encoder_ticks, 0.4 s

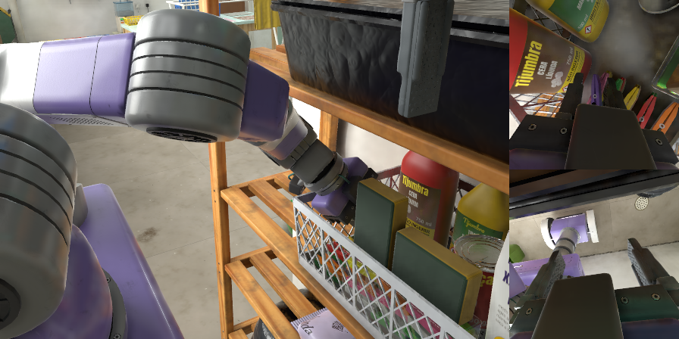R joints 15 -9 10 111 -19 76 -1, 315 -292 1222, 0 0 -100, 0 -100 0, 94. L joints -64 97 -70 115 -36 -61 21, 531 -6 913, 62 -34 -71, -78 -25 -57, 32. Torso joints 299. Camera 81 -453 1313, 40 81 -43, 89 -46 -4
2217,1951,2158,3315,1830,2912,2039,94,1314,3155,1248,3362,1642,1353,2291,32,299

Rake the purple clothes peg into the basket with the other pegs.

2217,1951,2158,3314,1831,2913,2039,94,1327,3128,1260,3398,1720,1301,2309,32,299
